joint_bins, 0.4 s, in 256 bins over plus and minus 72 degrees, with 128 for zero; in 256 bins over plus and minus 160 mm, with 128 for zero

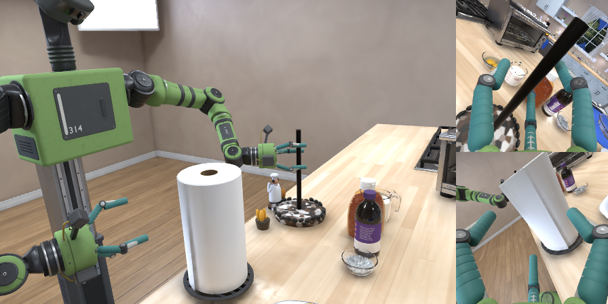R joints 65 65 -109 105 -153 -43 29, 425 -105 224, 27 96 0, 96 -27 1, 102. L joints 36 76 -78 108 -39 -75 6, 517 497 224, 85 53 0, 26 -42 87, 71. Torso joints 926. Camera 960 -456 545, -60 75 -28, 79 60 -7

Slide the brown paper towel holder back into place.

128 128 128 128 128 128 128 255 128 128 128 128 128 128 128 52 128
